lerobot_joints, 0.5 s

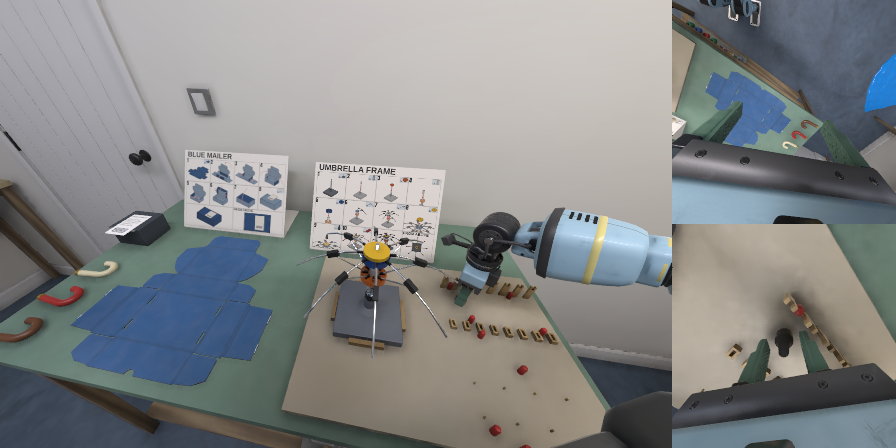R joints 113 68 -106 98 -92 74 -7, 475 -424 863, 0 1 -100, 61 -79 -1, 42. L joints 16 122 36 87 124 -115 18, 371 466 1292, 0 0 -100, 0 100 0, 110. Torso joints 434. Base. Head -12 36. Camera 185 -19 1361, 79 -17 -59, -21 -98 0
{"right_j1.pos": 113.3, "right_j2.pos": 67.9, "right_j3.pos": -106.4, "right_j4.pos": 98.1, "right_j5.pos": -91.9, "right_j6.pos": 73.6, "right_j7.pos": -7.5, "right_grip.pos": 38, "left_j1.pos": 16.2, "left_j2.pos": 122.3, "left_j3.pos": 36.1, "left_j4.pos": 87.1, "left_j5.pos": 124.2, "left_j6.pos": -114.7, "left_j7.pos": 17.5, "left_grip.pos": 100, "t1.pos": 434.1, "forward.pos": 0.0, "left.pos": 0.0, "turn_left.pos": 0.0, "pan.pos": -12.2, "tilt.pos": 35.8}

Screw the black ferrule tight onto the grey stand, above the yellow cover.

{"right_j1.pos": 111.6, "right_j2.pos": 67.3, "right_j3.pos": -106.7, "right_j4.pos": 97.3, "right_j5.pos": -92.6, "right_j6.pos": 71.6, "right_j7.pos": -7.5, "right_grip.pos": 38, "left_j1.pos": 16.2, "left_j2.pos": 122.3, "left_j3.pos": 36.1, "left_j4.pos": 87.1, "left_j5.pos": 124.2, "left_j6.pos": -114.7, "left_j7.pos": 17.5, "left_grip.pos": 100, "t1.pos": 434.1, "forward.pos": 0.0, "left.pos": 0.1, "turn_left.pos": 0.0, "pan.pos": -12.2, "tilt.pos": 35.8}
